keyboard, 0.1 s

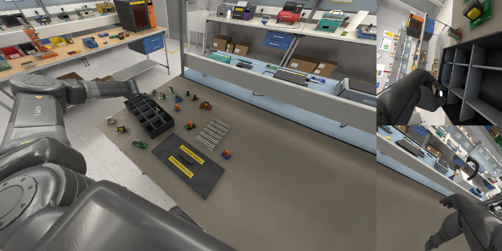R 535 247 107, 0 100 0, 79 0 62, 96, tips 15 -12 123, 21 106 124, 4 106 125, -13 107 122, -28 104 102. L -379 514 626, -51 86 -2, 13 5 -99, 7, tips 15 -31 125, 16 -61 125, 7 -44 65, -10 -42 58, -21 -41 53. Base. Head 23 49. Camera 1422, 0 76 65, 100 1 0

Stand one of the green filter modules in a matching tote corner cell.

L> f1 z3 index 0 -1 0
